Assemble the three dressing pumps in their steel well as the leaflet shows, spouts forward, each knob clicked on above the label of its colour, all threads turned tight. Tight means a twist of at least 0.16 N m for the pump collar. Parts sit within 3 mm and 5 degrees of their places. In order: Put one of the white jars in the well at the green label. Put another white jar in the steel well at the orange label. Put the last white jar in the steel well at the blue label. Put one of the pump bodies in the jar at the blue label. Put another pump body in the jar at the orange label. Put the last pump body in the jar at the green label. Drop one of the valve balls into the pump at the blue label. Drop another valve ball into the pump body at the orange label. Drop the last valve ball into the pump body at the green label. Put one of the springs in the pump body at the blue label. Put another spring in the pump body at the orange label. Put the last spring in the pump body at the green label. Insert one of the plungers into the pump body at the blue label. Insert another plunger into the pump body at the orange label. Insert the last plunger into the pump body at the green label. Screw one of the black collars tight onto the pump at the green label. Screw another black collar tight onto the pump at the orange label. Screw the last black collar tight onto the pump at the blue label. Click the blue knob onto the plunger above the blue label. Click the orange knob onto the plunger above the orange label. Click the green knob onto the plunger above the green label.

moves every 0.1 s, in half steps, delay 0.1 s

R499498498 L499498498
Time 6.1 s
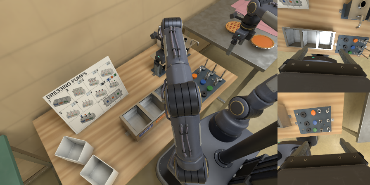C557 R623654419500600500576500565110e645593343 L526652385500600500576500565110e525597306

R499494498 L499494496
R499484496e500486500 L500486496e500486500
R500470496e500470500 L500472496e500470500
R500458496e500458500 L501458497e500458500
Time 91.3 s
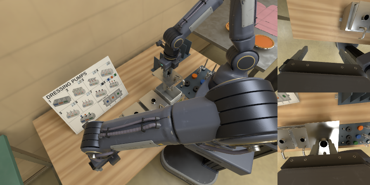C557 R530671386500600500576500565029e584563415 L468656280500600500576500565109e537559277

R504564500
R503546501
R504530500
R502512499
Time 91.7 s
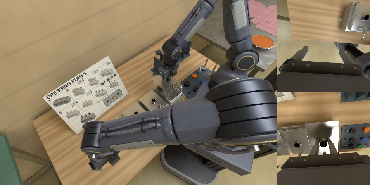C557 R530681386500600500575500566029e577566415 L468656280500600500576500565109e537559277

hold
hold
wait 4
R512510491
R519522482
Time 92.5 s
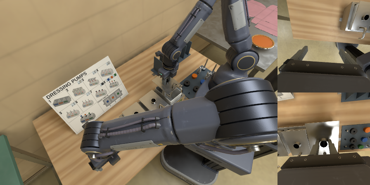C557 R530683386500600500576500565029e575566414 L468656280500600500576500565109e537559277

R523532476e474510489
R519530478e474512489
R514526486
R509522495
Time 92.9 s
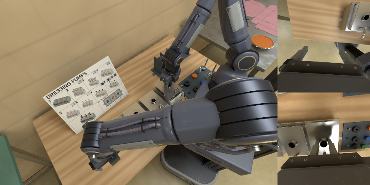C557 R534690382500600500576500566029e570568411 L468656280500600500576500565109e537559277

R506518498
R504514500
R503506501
hold
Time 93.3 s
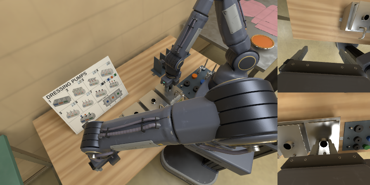C557 R534694381500600500576500566029e567570410 L468656280500600500576500565109e537559277

hold
R502498499
R504500499501500502512
hold
hold
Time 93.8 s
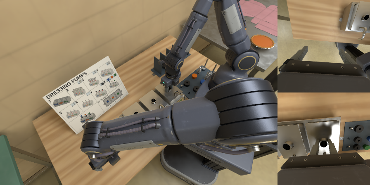C557 R534694381500600500575500566029e567570410 L468656280500600500576500565109e537559277

hold
hold
hold
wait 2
R503484501
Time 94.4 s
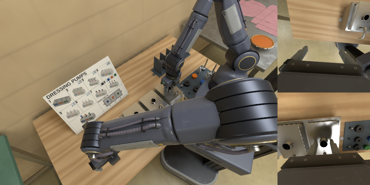C557 R534694381500600500576500566041e567570409 L468656280500600500576500565109e537559277

R503468501
R503446501
R503434501
R502432499
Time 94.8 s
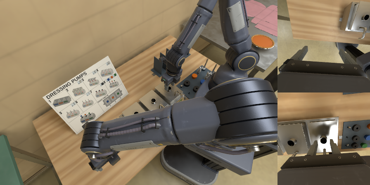C557 R534684381499600500576501565041e575565412 L468656280500600500576500565109e537559277

R502442499
R500456500
R503472501
R503486501
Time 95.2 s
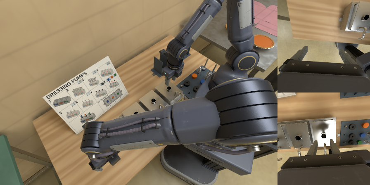C557 R534675381499600500576500565041e582562412 L468656280500600500576500565109e537559277

R503494501
hold
hold
B498503497
B494511489
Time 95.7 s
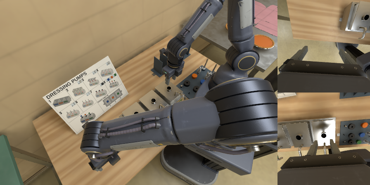C557 R534674381500600500576500565041e583562412 L468656280500600500576500565109e537559277

B488523477
R502498495500500500500 B482535466
B477545456
B474553449
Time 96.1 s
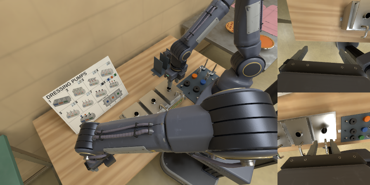C557 R539674372500600499581501558041e590562398 L464656278500600500582500557109e531559268

B473556446
B472557445
B473555446
B475551450
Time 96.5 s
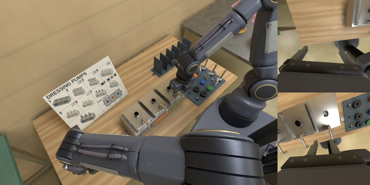C557 R543674355500600500590500544041e598562373 L454656274500600500590500544109e519559254

B478543458
B483533468
B489521479
B495510490
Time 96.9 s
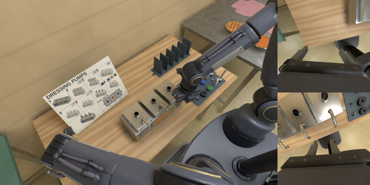C557 R544674344500600500594500535041e601562357 L448656272500600501594499535109e511559246

hold
hold
hold
hold
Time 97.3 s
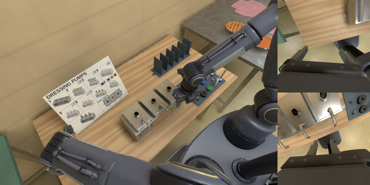C557 R544674344500600500594500535041e601562357 L447656273500600500594500534109e510559246

hold
hold
hold
R516508507500498500500
R530518516500494500500
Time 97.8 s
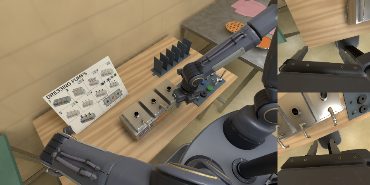C557 R544674344500600500594500535041e601562357 L447656272500600500594500534109e510559246

R550532530500484500500
R564542544500472500500
R575552557500460500500
R575556566501452502500
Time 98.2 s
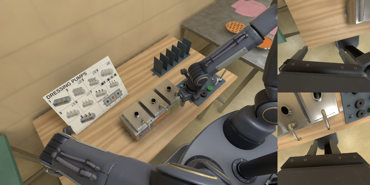C557 R555682351500600500587500549041e606564361 L447656272500600500594500534109e510559246

R564560576501448502500
R549562588500446500500
R527560597502446499500
R510556603502446499500
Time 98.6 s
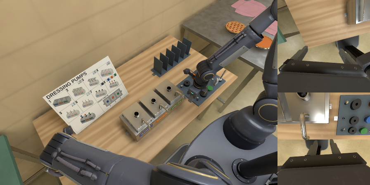C557 R567695368500600499563501578041e609571373 L447656272500600500594500534109e510559246

R497552604502446499500
R490552607503446501500
R486550604503448501500e512572564
R486546598502454499500
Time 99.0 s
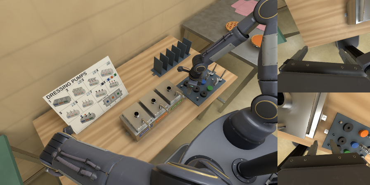C557 R566706390500600499529501596041e611585387 L447656272500600500594500534109e510559246

R487538582500466500500
R488530564501480502484
R491520544
R494512528
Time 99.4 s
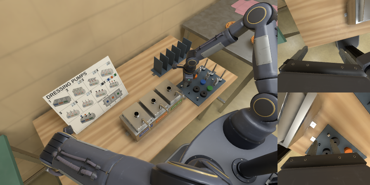C557 R564714407500600499508501600039e612595394 L447656273500600500594500534109e510559246

R497504514
hold
hold
hold
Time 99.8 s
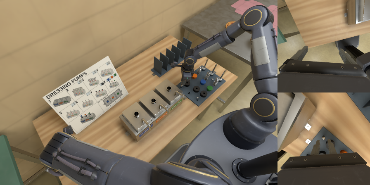C557 R563715409500600500508500600025e612596395 L447656272500600500594500534109e510559246

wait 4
R499498498
hold
hold
hold
R501512497500498500500
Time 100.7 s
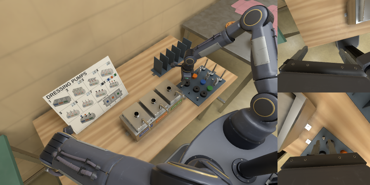C557 R563715409500600500508500600025e611596394 L447656272500600500594500534109e510559246

R499526498
R500538500
R500542500
R502536499
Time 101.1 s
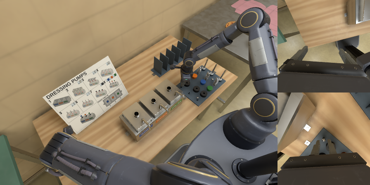C557 R562721409500600500507500600025e609601397 L447656272500600500594500534109e510559246

R502522499
R501510497
hold
hold
